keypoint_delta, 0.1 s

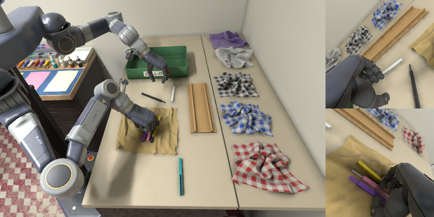R -107 630 535, 0 100 1, 99 0 -15, 8, tips 18 30 106, 18 64 108, 6 44 74, -10 40 66, -22 40 59. L -59 564 777, -1 100 0, -98 -1 18, 31, tips 15 -24 125, 21 -69 125, 4 -70 125, -12 -70 121, -28 -72 109. Base. Camera 641, -5 70 72, 100 7 0

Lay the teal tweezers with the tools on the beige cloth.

R500496500496499501505499499t500498500i500500500m500500500r500500500l500500500 L500500500496500501505500499t500500500i500499500m500500500r500500500l500500500
